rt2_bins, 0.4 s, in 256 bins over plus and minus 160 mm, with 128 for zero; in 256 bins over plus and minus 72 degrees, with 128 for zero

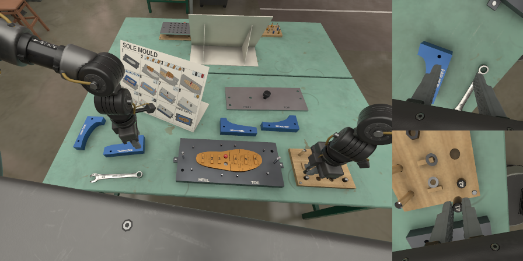R 398 -371 882, 0 0 -100, -100 -10 0, 14. L 392 272 948, 0 0 -100, -92 -40 0, 48. Base. Head 9 59. Camera 118 11 1516, 52 8 -85, 15 -99 0

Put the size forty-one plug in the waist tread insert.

0 127 203 131 128 128 128 255 128 128 128 128 128 128 143 128 128 128 128 128
